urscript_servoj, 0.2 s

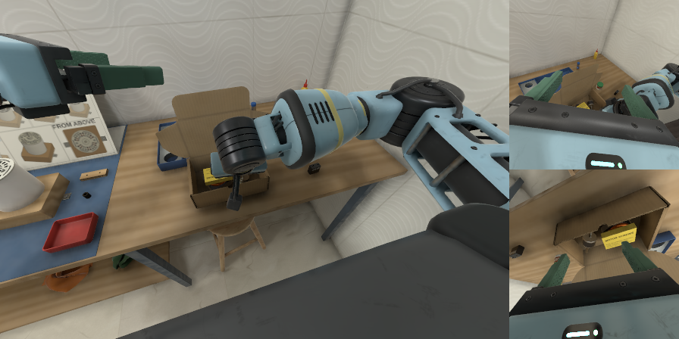R joints 114 25 -93 118 59 -92 -80, 489 -69 952, 48 -5 -87, 12 99 1, 96. L joints 89 31 -27 130 -120 80 29, 488 75 1226, 64 -70 -31, -73 -68 3, 110. Torso joints 422. Base. Camera 180 -22 1326, 62 -18 -76, -28 -96 0
servoj([1.9841, 0.4415, -1.6148, 2.0594, 1.0242, -1.6117, -1.3991]) # right
rq_move(31) # right
servoj([1.5466, 0.5325, -0.4787, 2.2673, -2.0911, 1.3931, 0.5088]) # left
rq_move(0) # left
set_torso([0.422])
set_base([0.000, 0.000, 0.0000])

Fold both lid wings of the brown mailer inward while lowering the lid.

servoj([2.0027, 0.4913, -1.5525, 2.0298, 1.1156, -1.6309, -1.3814]) # right
servoj([1.5999, 0.5362, -0.5047, 2.1842, -1.9796, 1.4310, 0.4063]) # left
set_base([0.000, 0.000, 0.0001])
